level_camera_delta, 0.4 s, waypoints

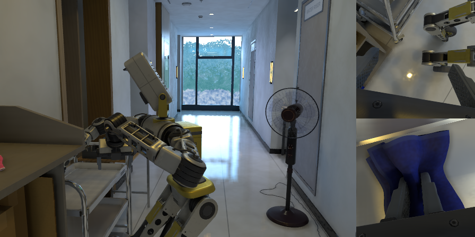R -677 630 1449, -40 91 5, 10 -1 99, 17. L -236 339 1051, -15 84 52, 96 1 27, 99. Base. Camera 1312, 0 15 99, 100 0 0

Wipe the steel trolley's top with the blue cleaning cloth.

R503504411499486498493 L499500500
